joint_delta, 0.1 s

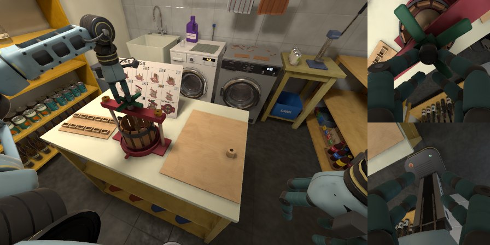R joints 125 59 -94 141 -58 93 17, 272 -161 1116, -1 0 -100, -43 -90 1, 34, tips 19 -25 131, 19 25 131, -19 25 131, -19 -26 131. L joints 128 69 -116 89 -77 100 -112, 468 416 1119, 0 0 -100, -64 -77 0, 21, tips 18 18 132, 19 -19 133, -19 -12 131, -19 13 131. Torso joints 728. Base. Head 21 44. Camera 129 30 1431, 66 26 -70, 36 -93 0

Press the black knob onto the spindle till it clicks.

R500500500500500500500501i500500499m500500500r500500500 L499500500500500499500483t500480488i500533479m500526481r500474482 B500500500
